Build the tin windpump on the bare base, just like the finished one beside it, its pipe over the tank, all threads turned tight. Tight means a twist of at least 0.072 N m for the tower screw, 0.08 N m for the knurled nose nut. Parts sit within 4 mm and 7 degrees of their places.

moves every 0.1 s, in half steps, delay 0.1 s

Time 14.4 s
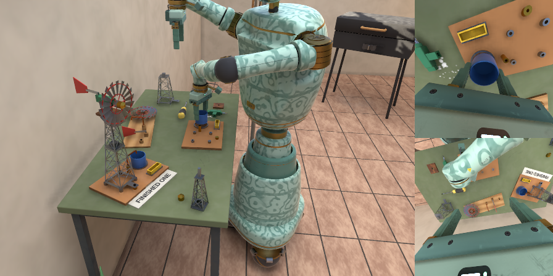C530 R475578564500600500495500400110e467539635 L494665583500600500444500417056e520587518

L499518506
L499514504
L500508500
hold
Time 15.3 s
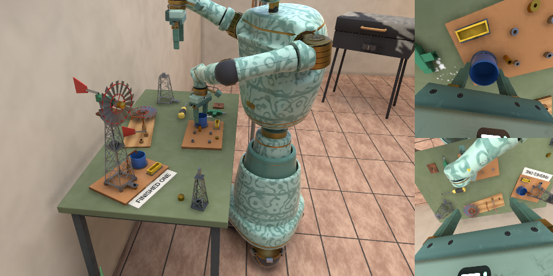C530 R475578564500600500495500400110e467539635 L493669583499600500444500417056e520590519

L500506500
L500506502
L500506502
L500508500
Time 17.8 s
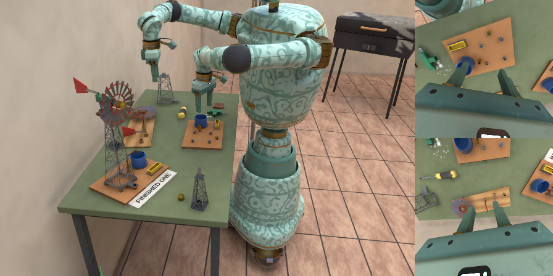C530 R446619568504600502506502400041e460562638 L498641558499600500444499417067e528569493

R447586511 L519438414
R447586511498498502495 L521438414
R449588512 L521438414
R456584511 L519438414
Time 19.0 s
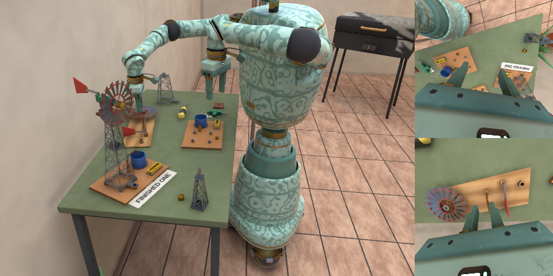C530 R428652572503600501508500400025e459580634 L509606510499600500444500417067e566551463

L504494490
R500498500
hold
hold
hold
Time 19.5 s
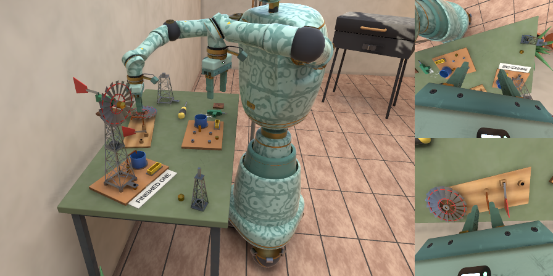C530 R428652572503600501508500400025e459580634 L509605508500600500444500417067e567551463

R503504496498500500500
R505510495
R506520491498502500500
R506528491496502499500
R505534493
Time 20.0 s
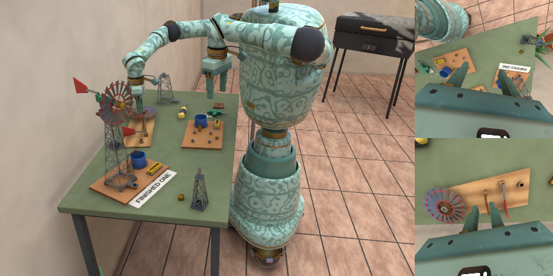C530 R429655570503600499507499400025e459583633 L509605508500600500444500417067e567551463

R505534497
R502532498
R502526500
R502520500
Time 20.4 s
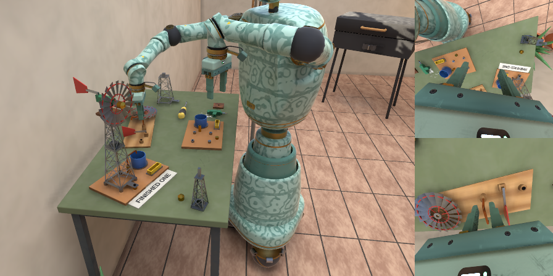C530 R429662569504600498507498400025e459587632 L509605508500600500444500417067e567551463

R500512500
hold
hold
R502498500500500502476
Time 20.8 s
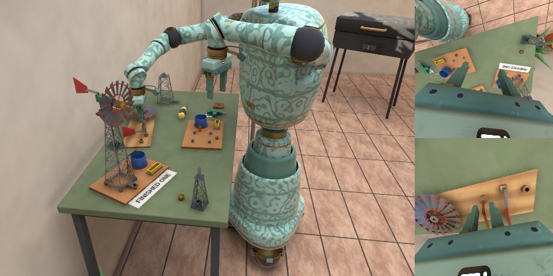C530 R429665569504600498507498400025e460587632 L509605508500600500444500417067e567551463

hold
hold
hold
R500500500
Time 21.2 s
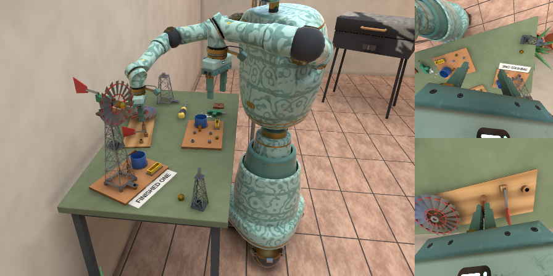C530 R429664569503600498507498400005e460587632 L509605508500600500444500417067e567551463

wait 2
R500492500
R500484500
R500468500
R504456501500504500500
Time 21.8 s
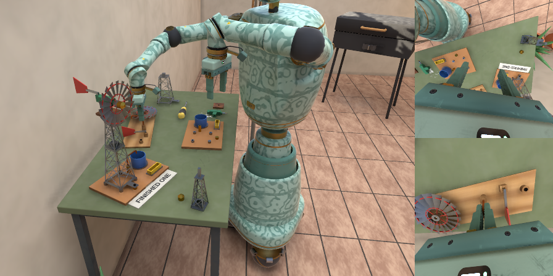C530 R429661569503600498507498400005e459586633 L509606508500600500444500417067e567551463

R518452501500516500500e497482520
R538458503500530500500
R565468501500548498500
R587478499502566498500
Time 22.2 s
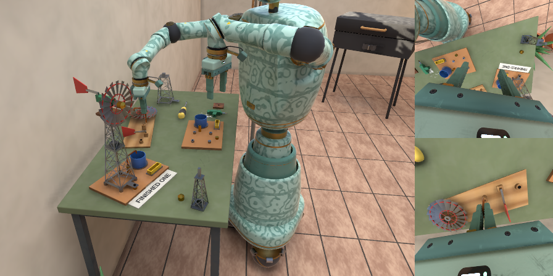C530 R437653569502600498486498401005e459582638 L509605508500600500444500417067e567551463

R602486499502576498500
R608488500502580500500
R609488503502582500500
R611488501502584498500
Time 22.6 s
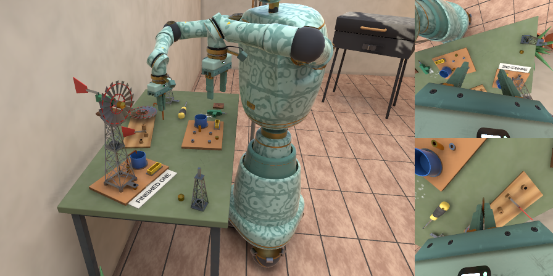C530 R458650570501600499435499424005e459583643 L509605508500600500444500417067e567551463

R611488501502584498500
R609488501502582500500
R606492500502580500500
R597496501500574500500e507540473
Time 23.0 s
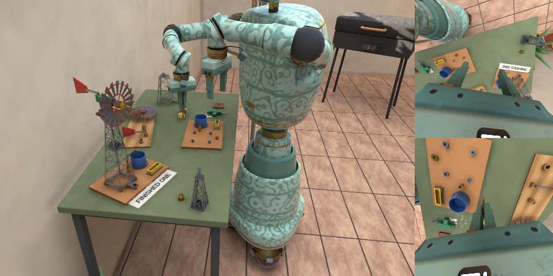C530 R481647570500600500403500474005e460588640 L509605508500600500444500417067e567551463

R577508501500558500500
R553520501500540500500
R528524501500520500500
R512520500
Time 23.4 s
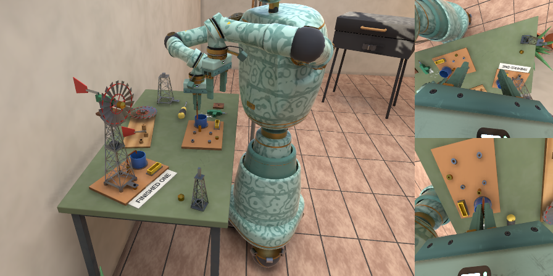C530 R492651571500600500400500505005e461595636 L509605508500600500444500417067e567551463

R502510500500502500500
R500504500
hold
hold
hold
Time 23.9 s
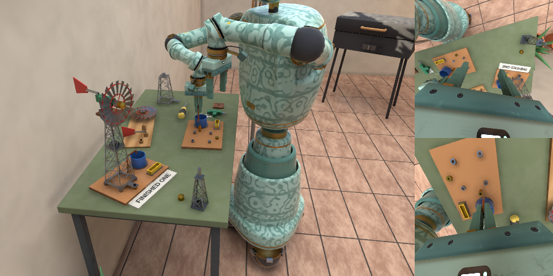C530 R493652570500600500400500506005e461596636 L509605508500600500444500417067e567551463

R504502499
R505506495500500498500
R508510491
R508512489500500498500
R505510493
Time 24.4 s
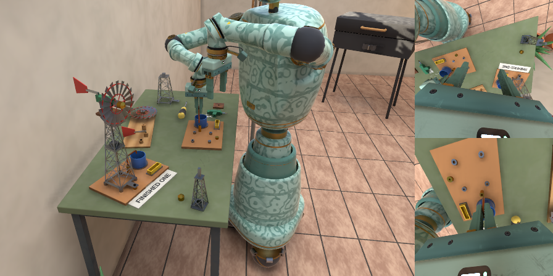C530 R494654569501600500400501506005e462598634 L509605508500600500444500417067e567551463

R503506496
hold
hold
hold
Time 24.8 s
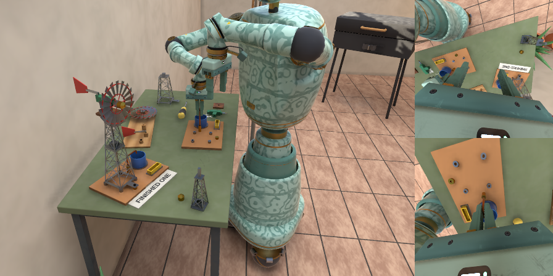C530 R494655568501600500400501506005e462599634 L509605508500600500444500417067e567551463

R502502500
R502504500500502500500
R502506500
R502504502
R502506502
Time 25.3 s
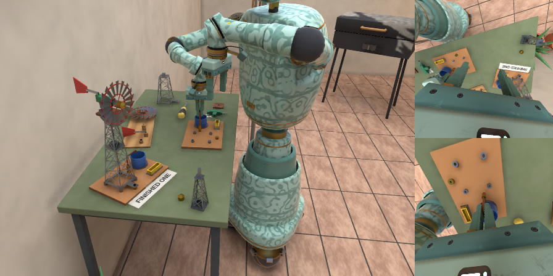C530 R494656568501600500400501507005e462599634 L509605508500600500444500417067e567551463

R502510502
R502512502500500500500
R502514502
R500516502
hold
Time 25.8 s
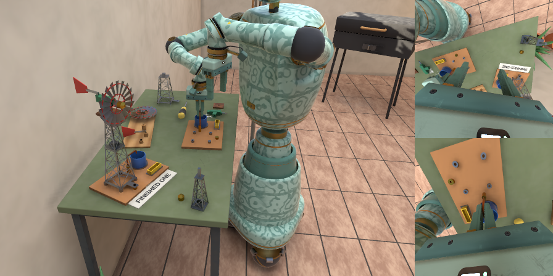C530 R494656568501600499400501507005e462599634 L509605508500600500444500417067e567551463

hold
R500506500492500501500
R503486496484500499500 L500498500
R504484499
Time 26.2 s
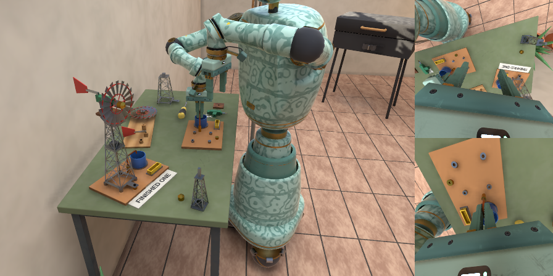C530 R494657568501600495400501507005e462600637 L509606508500600500444500417067e567551463

R504494503
R501500504498500500500
R499500504
hold
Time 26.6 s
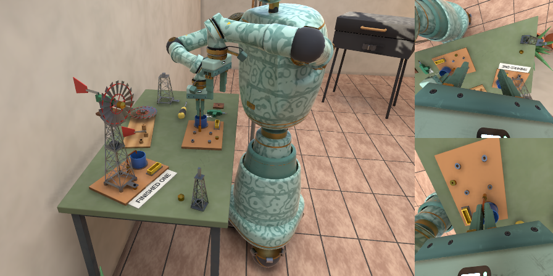C530 R495656569501600492400502507005e463601639 L509606508500600500444500417067e567551463

R498500502
R496500499
R498500498
hold
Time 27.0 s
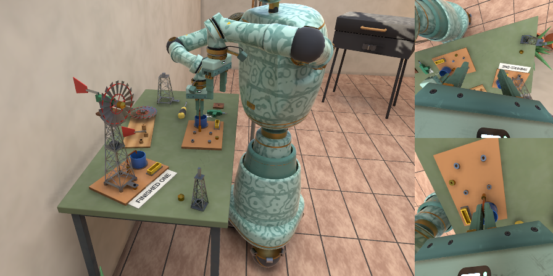C530 R494656569501600492400502507005e463600639 L509606508500600500444500417067e567551463

R502500498
R504500499
R504500501
R504500503
